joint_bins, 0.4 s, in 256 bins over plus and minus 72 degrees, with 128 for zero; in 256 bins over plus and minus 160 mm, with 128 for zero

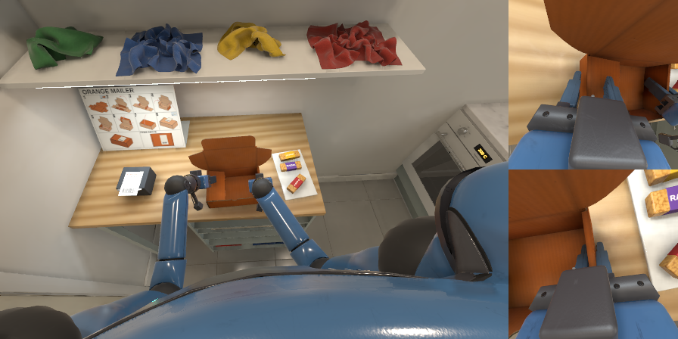R joints -19 -3 93 -18 -60 28, 527 -130 28, 57 -10 -82, -9 -99 5, 15. L joints -8 2 97 17 -66 -5, 554 90 82, 50 -34 -80, -25 -94 24, 44. Torso joints 823. Base. Camera 95 -15 854, 52 -11 -85, -21 -98 0

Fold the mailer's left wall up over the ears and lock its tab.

128 128 128 128 128 128 30 109 128 121 84 135 163 113 128 128 128 128
